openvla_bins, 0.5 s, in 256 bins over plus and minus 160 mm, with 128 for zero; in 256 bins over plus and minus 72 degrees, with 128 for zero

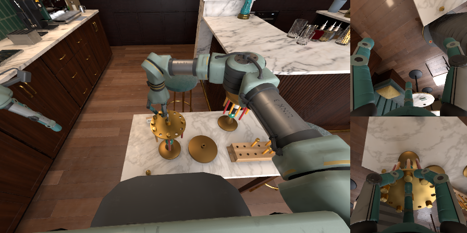R -72 -22 640, 0 64 77, 100 -3 3, 26, tips 0 -21 146, 18 11 146, -18 10 146. L -415 34 361, 0 65 76, 100 -4 4, 142, tips 0 82 147, 71 -41 147, -71 -41 147. Base. Camera 759, 0 -64 -76

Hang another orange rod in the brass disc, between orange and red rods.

152 95 85 128 128 128 53 128 126 129 129 129 128 127 129 128 128 128 128 128 128 128 255 128 128 128 128 128 128 128 128 128 128 128 128
